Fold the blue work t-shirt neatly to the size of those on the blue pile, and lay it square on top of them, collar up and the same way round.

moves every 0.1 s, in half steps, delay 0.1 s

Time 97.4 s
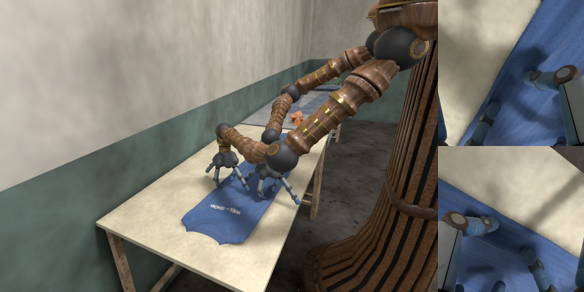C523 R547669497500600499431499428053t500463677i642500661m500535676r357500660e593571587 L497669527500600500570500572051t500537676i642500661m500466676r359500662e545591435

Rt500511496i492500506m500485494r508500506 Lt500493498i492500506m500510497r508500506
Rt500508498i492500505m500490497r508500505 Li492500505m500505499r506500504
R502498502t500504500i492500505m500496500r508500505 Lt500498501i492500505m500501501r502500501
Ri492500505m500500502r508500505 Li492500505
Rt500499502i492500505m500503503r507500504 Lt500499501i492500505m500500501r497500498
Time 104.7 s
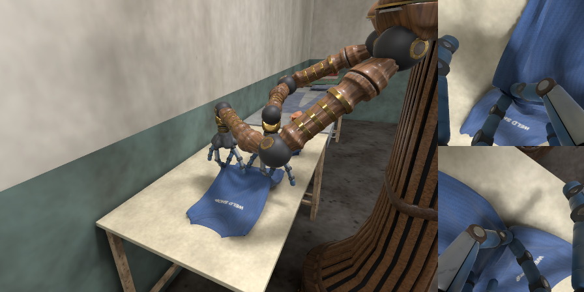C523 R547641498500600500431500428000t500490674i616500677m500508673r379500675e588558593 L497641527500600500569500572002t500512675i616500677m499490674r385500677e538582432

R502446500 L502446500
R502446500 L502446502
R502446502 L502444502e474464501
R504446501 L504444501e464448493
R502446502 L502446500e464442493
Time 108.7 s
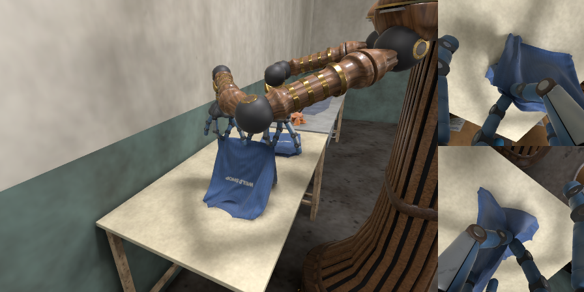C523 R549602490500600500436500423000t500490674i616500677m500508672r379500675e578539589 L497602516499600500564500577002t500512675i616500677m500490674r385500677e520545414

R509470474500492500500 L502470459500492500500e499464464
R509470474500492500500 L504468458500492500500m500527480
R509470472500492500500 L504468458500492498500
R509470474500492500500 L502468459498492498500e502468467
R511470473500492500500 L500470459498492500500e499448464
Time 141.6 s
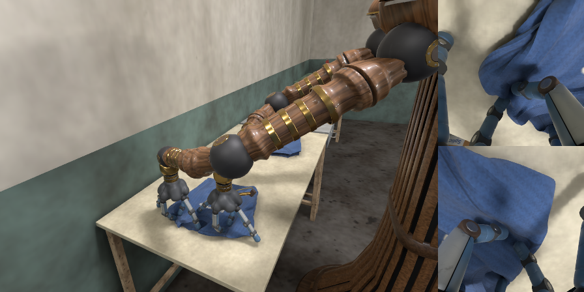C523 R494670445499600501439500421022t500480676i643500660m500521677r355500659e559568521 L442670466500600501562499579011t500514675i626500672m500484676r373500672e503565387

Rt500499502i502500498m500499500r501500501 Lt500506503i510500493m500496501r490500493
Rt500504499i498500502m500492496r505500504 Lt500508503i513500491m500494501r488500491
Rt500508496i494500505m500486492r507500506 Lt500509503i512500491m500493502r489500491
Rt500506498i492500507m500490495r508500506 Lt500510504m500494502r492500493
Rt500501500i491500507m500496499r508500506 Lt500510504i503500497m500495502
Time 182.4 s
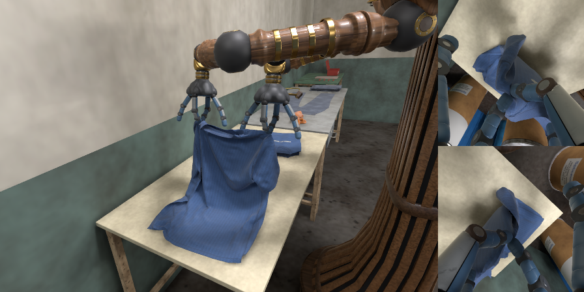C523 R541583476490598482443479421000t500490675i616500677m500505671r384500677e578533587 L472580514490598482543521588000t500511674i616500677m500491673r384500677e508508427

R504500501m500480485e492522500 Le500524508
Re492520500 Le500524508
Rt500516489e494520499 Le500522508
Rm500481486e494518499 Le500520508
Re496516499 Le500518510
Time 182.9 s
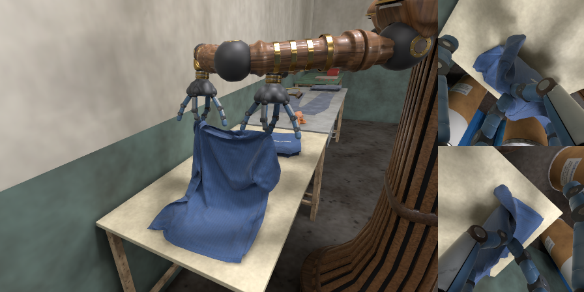C523 R541583476490598482443479421000t500491675i616500677m500503670r384500677e576538586 L472580514490598482543521588000t500511674i616500677m500491673r384500677e508513426

Rt500517488e496516499 Le500518510
Re496514501 Le500516510
Re496514501 L504500501e500516508
Le500510510
hold
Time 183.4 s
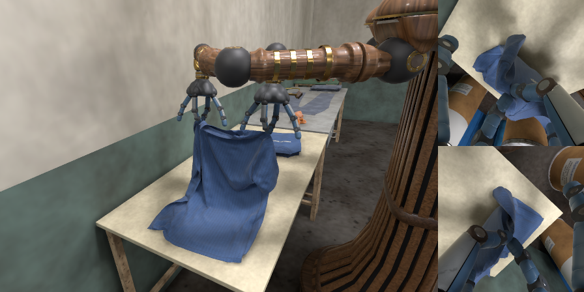C523 R541583477490598482443479421000t500491675i616500677m500503670r384500677e574542586 L472580514490598481543521588000t500511674i616500677m500491673r384500677e508517427

Re500510500 Le500512508
Re500512500 Le500516508
R504502499e500510500 Le502512510
R502500500e500506500 L502498502e502506510
Re500506502 Le500506508
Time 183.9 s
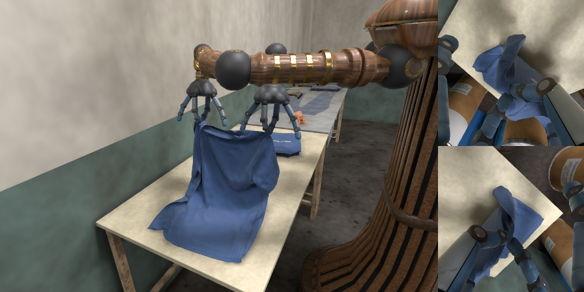C523 R541583476490598482443480421000t500491675i616500677m500503670r384500677e574543585 L472580514490598481543521588000t500511674i616500677m500491673r384500677e508519427

hold
hold
hold
hold
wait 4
R505502505 L505502503e500496510
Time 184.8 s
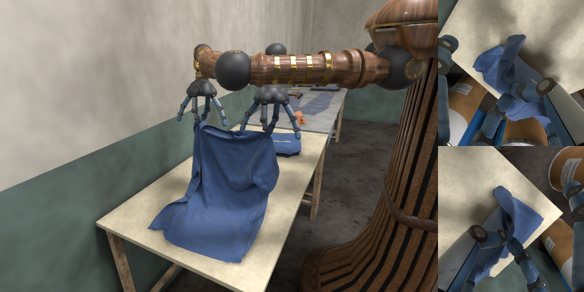C523 R541583476490598482443480421000t500491675i616500677m500503670r384500677e574543585 L472580514490598481543521588000t500511674i616500677m500491673r384500677e508519427

R508506509 L507506507e500490512
R511512514 L511510514e501484516
R512518520 L514516520e500496520
R515526528 L517524527e499510529
R521532533 L519532533502500500500
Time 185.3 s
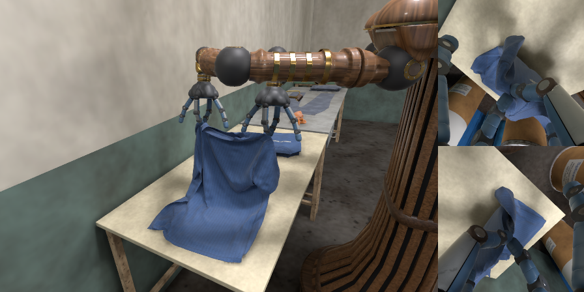C523 R543588481490598482443479421000t500491675i616500677m500503670r384500677e577547590 L475585518490598481543521588000t500511674i616500677m500491673r384500677e508517431

R524540540 L522540541
R527546544502500500500 L525546546
R527550548 L527550548502500500500
R527550548e544530547 L529550547e505530546
R529550547e546528546 L527548548e505526548
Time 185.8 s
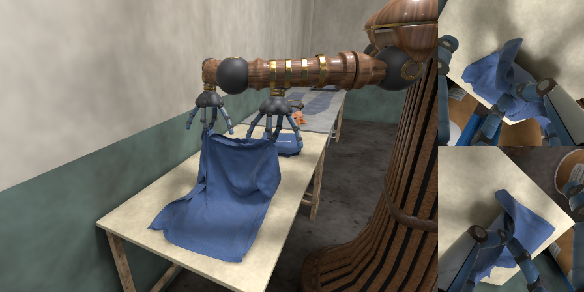C523 R550601493490598482443480421000t500491675i616500677m500503670r384500677e587556601 L481598531491598482543520588000t500511674i616500677m500492673r384500677e509525441

R527548548 L528548550e508530551
R527550548502500498500 L530550549e509532549
R527550548 L527550548502500500500
R527550548 L527550548
R527550548 L527548548
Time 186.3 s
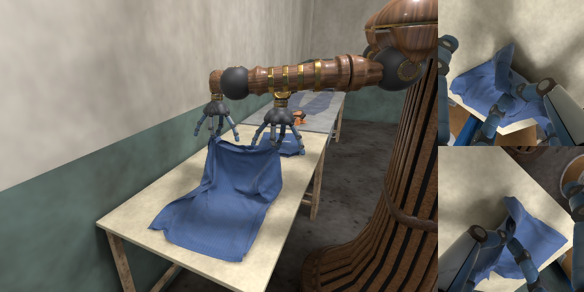C523 R557616506491598483442481421000t500491675i616500677m500503670r384500677e602565613 L488613544491598483542520588000t500511674i616500677m500492673r384500677e512533454

R527552548502502500500 L527550548502502502500
R527550548e558518536 L527550548
R525550548502500500500e558512536 L527550548502500500500
R525550548 L525550546
R527550546 L525550546
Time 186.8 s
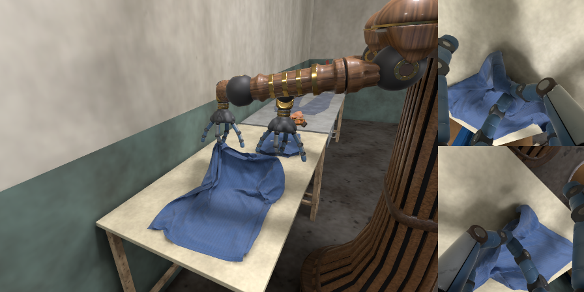C523 R564631520491598484442481421000t500490675i616500677m500503670r384500677e619571623 L495628558492598483543519588000t500511674i616500677m500492673r384500677e517542468

R527550546 L527548546504500501500
R525550546502500500500t500498504i530500480m500510509r470500481 L527548546
R525550544 L525548544
R525550544t500500502m500507507 L524548542
R525548544t500504500m500500502 L524548542
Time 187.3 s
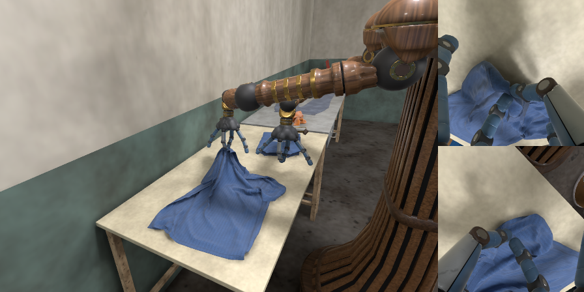C523 R571645533491598484442482421003t500489679i643500659m500511678r356500659e637575630 L502642571492598484543518589000t500511674i616500677m500492673r384500677e525551482

R522544539t500505500i503500498m500496500 L524544538
R512524520t500504500m500495500 L514524520
Rt500508495i498500502m500488493r501500501
Rt500514491i493500506m500480487r507500506
Rt500507496i493500506m500489494r509500508
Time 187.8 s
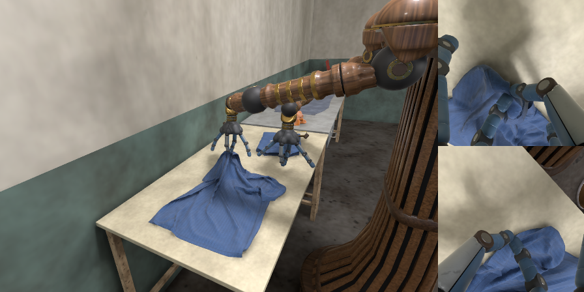C523 R574651539491598484442482421000t500494678i644500660m500508678r356500660e643576632 L505648577491598484543518589000t500511674i616500677m500492673r384500677e530554487

Rt500503499i492500506m500495498r509500507
Rt500502499i492500506m500496498
Ri492500506r501500501 L502498498
Rt500503498i493500504r496500497
Ri497500502
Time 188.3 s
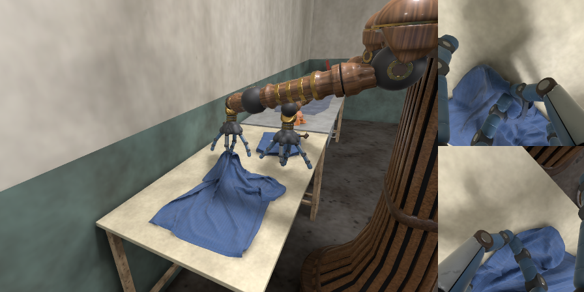C523 R574651539491598484442482421000t500492679i631500669m500508679r367500668e644575632 L505648577491598485543518589000t500511674i616500677m500492673r384500677e530554487

Rt500503498r496500497
Rm500496497r496500496
R502498498500502500500t500499499i502500499m500499498r495500496 L502500500
R500496500502506500500t500488500i508500494m500511500r495500496 L502504502
R498492502504512497500t500479501i513500490m500522501 L501510506502502500500
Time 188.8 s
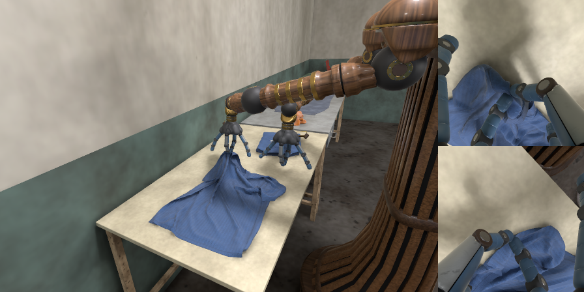C523 R574651539491598485440482422001t500489678i634500667m500510678r364500666e643576632 L505649577491598485543518589000t500511674i616500677m500492673r384500677e531555488

R497488507505520495500t500478500i512500490m500523501r489500490 L500518510504502497500
R495486507505526495500t500486500 L500524512506502497500
R496484509505528495500r491500492 L501528516506502499500
R496482511507530493500t500499500m500502500r495500496 L499528516506502499500
R494482511507530493500r495500496 L499526516506504497500
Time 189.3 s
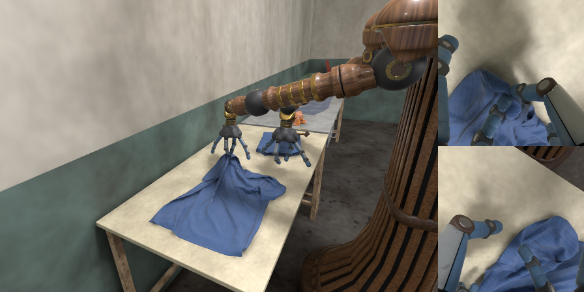C523 R573647542494599491422490438046t500467679i646500658m500532679r356500660e641578630 L504656582494599489545513588000t500511674i616500677m500492673r384500677e535558492

R494484509507528493500t500501500m500499500 L501526516506504497500
R496484509507528495500r499500499 L501528516506502499500
R495484507507528495500r499500499 L499526516506502499500
R495484507507526495500r498500498 L499524515506502499500
R497488507505520495500 L502518510504502499500
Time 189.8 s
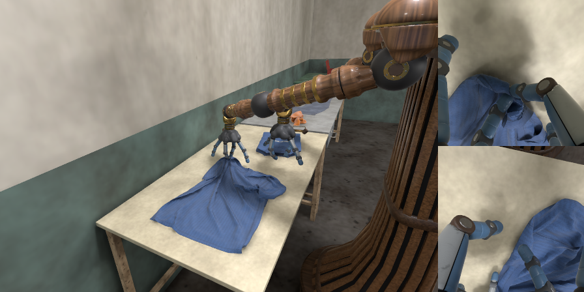C523 R571643546498600498408498461044t500468679i646500657m500532679r356500659e637580627 L504664587497600493547508588000t500511674i616500677m500492672r384500677e542562499

R498492502504512497500 L503512506
R498496500502506498500 L500504502
R500498498
hold
hold
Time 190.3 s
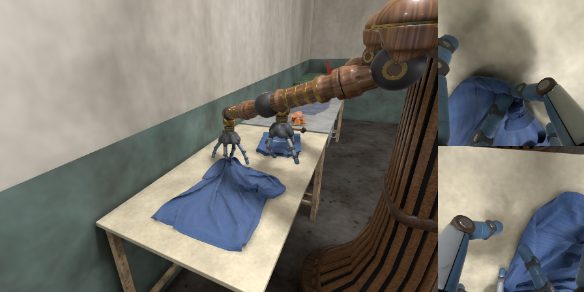C523 R571642547500600499406500467044t500468679i646500657m500532679r356500659e636580627 L504666589497600493548507587000t500511674i616500677m500492672r384500677e545563501

L503496495
hold
hold
R500500500
hold
R502498498
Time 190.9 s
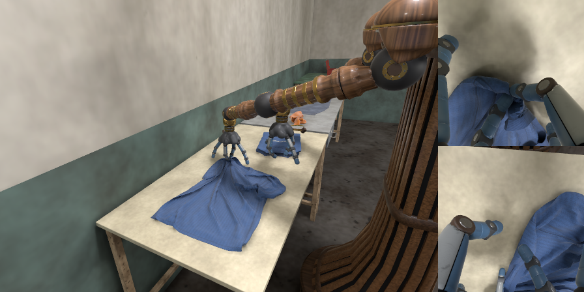C523 R571642547500600499406500467044t500468679i646500657m500532679r356500659e636580627 L504666589496600493548507587000t500511674i616500677m500492672r384500677e545563501

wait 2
Lm500522484
Lt500493495i509500496m500511492r491500496
Lt500508501i517500491m500492502r483500491
Lt500518504i524500484m500480506r478500487
Lt500519505i519500486m500477507r484500489
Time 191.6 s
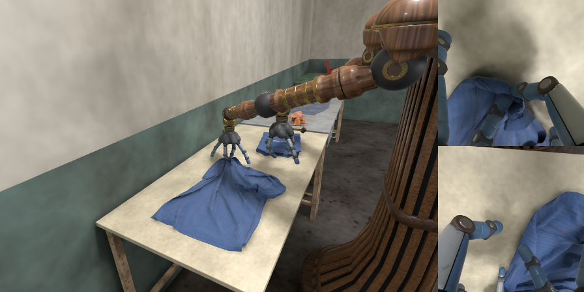C523 R571642547500600499406500467044t500468679i646500657m500532679r356500659e636580627 L504666589496600494548507587015t500519676i632500668m500485674r368500668e545563501

Lt500511503i513500490m500484505r487500490
Lt500503501m500494502r492500493
Li503500498m500499500
Li501500499
Lr496500496
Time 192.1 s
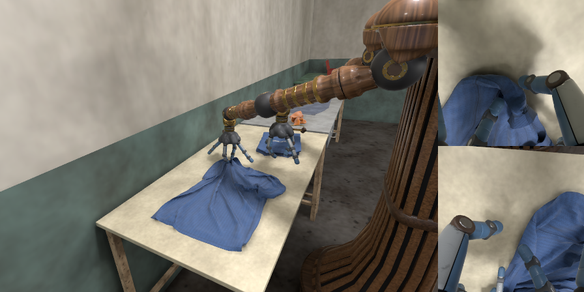C523 R571642547500600499406500467044t500468679i646500657m500532679r356500659e636580627 L504666589496600494548507587040t500530679i645500658m500470679r358500661e545563501

hold
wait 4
L504496497
hold
hold
Lm500499500
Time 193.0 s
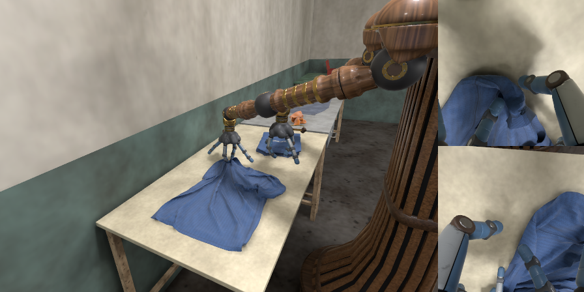C523 R571642547500600499406500467044t500468679i646500657m500532679r356500659e636580627 L504666589496600494548507587040t500530679i646500657m500470679r357500660e545563501

Lt500506500m500494500
L501492496t500507500m500492500
L501488496t500506500
L503484495
L503478495
L503474495
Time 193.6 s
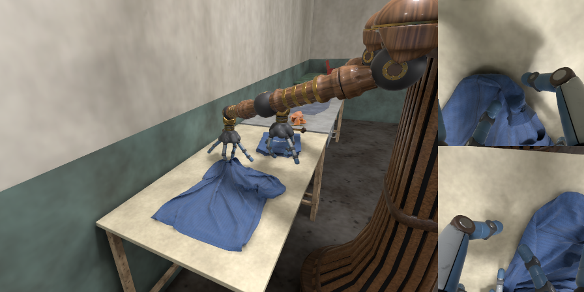C523 R571642547500600499406500467044t500468679i646500657m500532679r356500659e636580627 L504664589496600494548507587055t500537679i646500657m500462679r357500660e543562500

L503472495e494482499
L503468495
L501462496
L501462496
L501462496
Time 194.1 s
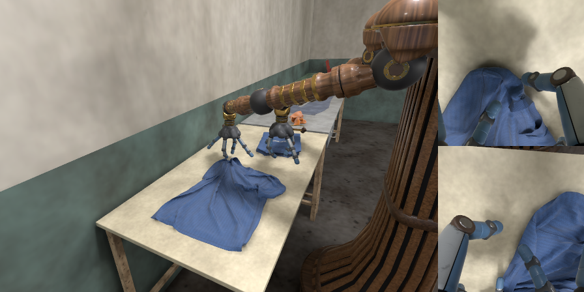C523 R571642547500600499406500467044t500468679i646500657m500532679r356500659e637580627 L504655589496600494548507587056t500538679i646500657m500462679r357500660e538557497

L504462497
L500464492502502498500
L495466485502504498500
L488468470502504498500
L479468453502506498500e464486452
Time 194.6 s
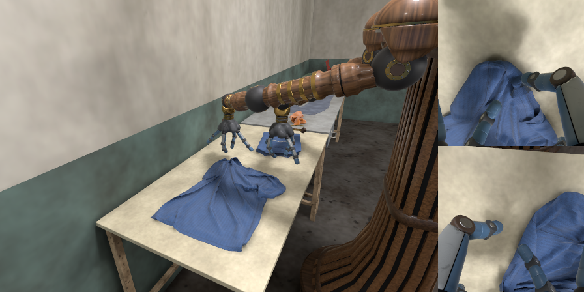C523 R571642547500600499406500467044t500468679i646500657m500532679r356500659e636580627 L503646587497600495550506586056t500538679i646500657m500462679r357500660e532554490

Re496494503 L470468437504506497500e455486435
L463468426504506497500
L459470414502506498500
L456474409502504498500e464496417
L454478407501504496500e468492421
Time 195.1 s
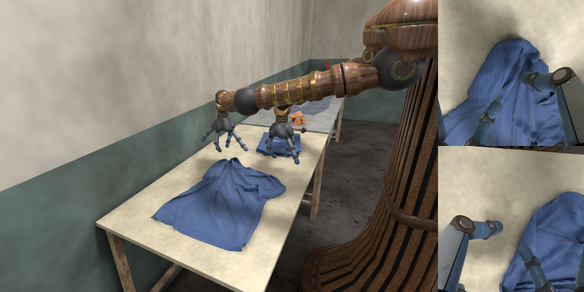C523 R571642547500600499406500467044t500468679i646500657m500532679r356500659e636579627 L493638568497600498555503584056t500538679i646500657m500462679r357500660e518551466

L454482407501506496500e475496421
L457488413502506498500e481502424
L460492418502504498500e487502431
L463496422500506498500e491500441
L465496425500508498500e492500449
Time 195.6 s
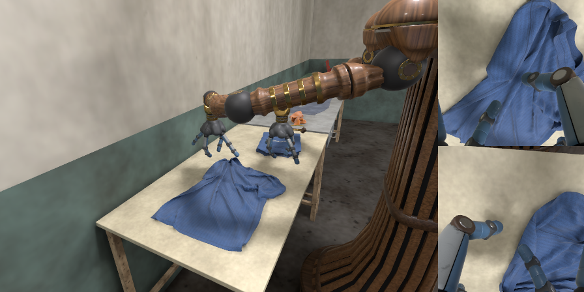C523 R571642547500600499406500467044t500468679i646500657m500532679r356500659e636579627 L481634545499600500559500581056t500538679i646500657m500462679r357500660e512550444

L466498429500508498500e495500452
L466498431500506500500e496500456
L466498431498506500500e500500455
L466498429498508500500e500500457
L466498429500508500500e500498457
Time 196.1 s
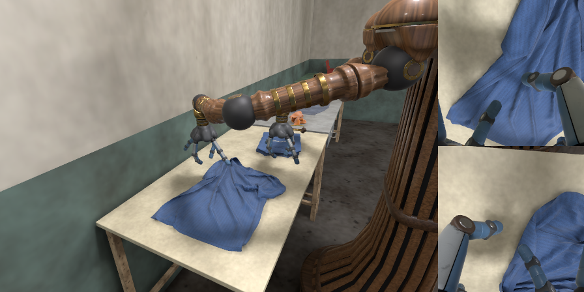C523 R571642547500600499406500467044t500468679i646500657m500532679r356500659e636579627 L471634525500600500565500576056t500538679i646500657m500462679r357500660e511550428

L466498429500508500500e500498459
L468498431500508500500e501498461
L468500431500506500500e503500463
L466498429500506500500e503500465
L466498429498508500500e504498469
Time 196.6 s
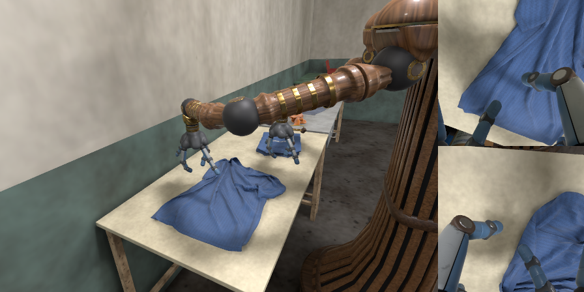C523 R570642547500600500406500467044t500468679i646500657m500532679r356500659e636579627 L460634506500600501571500571056t500538679i646500657m500462679r357500660e512549414

L468498431498508500500e505500471
L468498431500508500500e505500471
L466498431500506500500e505498473
L466498431500506500500e505496475
L468498431500508500500e504496477
